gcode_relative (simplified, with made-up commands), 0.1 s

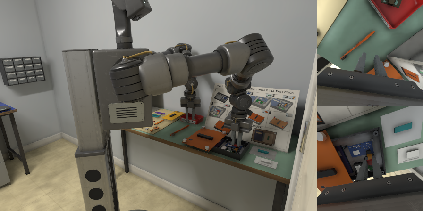R 530 -41 847, 0 0 -100, 68 -73 0, 15. L 385 231 882, 0 0 -100, 98 -20 0, 24. Base. Camera 83 -805 1299, 11 95 -30, 99 -13 -4

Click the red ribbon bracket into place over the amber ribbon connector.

T1 G91 G1 X-0.1 Y0.1 Z-2.5 A0.0 B0.0 C0.0 S0.0
